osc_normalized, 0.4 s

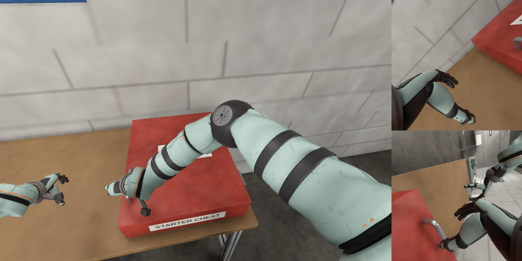R 454 162 1019, 54 -3 -84, 10 99 3, 57, tips 13 5 105, 18 74 106, 3 74 105. L 493 373 1012, 14 -3 -99, -98 -16 -13, 71, tips 12 3 105, 18 -81 105, 3 -81 105. Base. Head -11 40. Camera 78 -14 1573, 75 -15 -65, -20 -98 0

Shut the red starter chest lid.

[-0.254, -0.143, 0.194, 0.115, 0.066, -0.185, -0.41, 0.000, 0.000, 0.000, 0.000, 0.000, 0.000, 0.000, 0.000, 0.000, 0.000, 0.000, 0.000, 0.000, 0.000, 0.000, -0.75, 0.000, 0.000, 0.000, 0.000, 0.000, 0.000, 0.000, 0.000, 0.000, 0.000, 0.000, 0.000, 0.000, 0.000]
